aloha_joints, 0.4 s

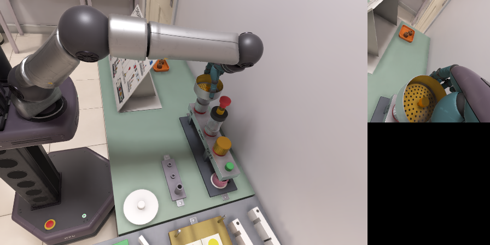R joints 43 45 45 56 7 85 -85, 604 -101 1036, 0 0 -100, 25 97 0, 96, tips 15 -6 124, 21 106 124, 4 104 125, -13 100 122, -27 96 106. Torso joints 586. Base. Camera 259 -582 1476, 34 56 -75, 93 -31 19
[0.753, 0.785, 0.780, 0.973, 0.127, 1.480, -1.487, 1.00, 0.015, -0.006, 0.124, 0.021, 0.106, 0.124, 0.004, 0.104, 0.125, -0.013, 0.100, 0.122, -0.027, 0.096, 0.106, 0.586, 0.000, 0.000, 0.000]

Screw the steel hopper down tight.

[0.790, 0.481, 0.628, 1.382, 0.227, 0.905, -0.909, 0.85, 0.017, 0.044, 0.123, 0.020, 0.074, 0.129, 0.004, 0.083, 0.125, -0.013, 0.092, 0.123, -0.027, 0.097, 0.106, 0.586, 0.000, 0.000, 0.000]
